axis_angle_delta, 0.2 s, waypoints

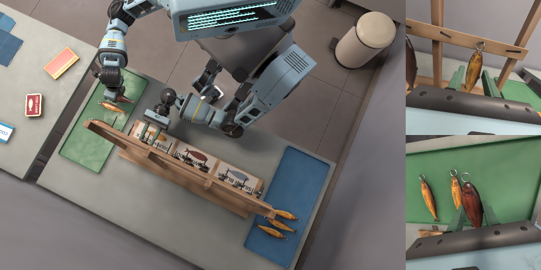R 486 -260 59, 17 -5 -98, -87 -49 -12, 40. L 526 6 133, 94 35 -1, 35 -94 0, 40. Base. Camera 519 329 1447, -13 -13 -98, -71 70 0

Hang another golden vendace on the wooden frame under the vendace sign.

right position: -0.4 2.1 1.9; rotation: -0.30 -0.75 0.59 9.4; gripper: 3.8
left position: -2.5 1.0 -0.3; rotation: -0.48 0.02 -0.88 0.2
base: 0.0 0.0 0.0
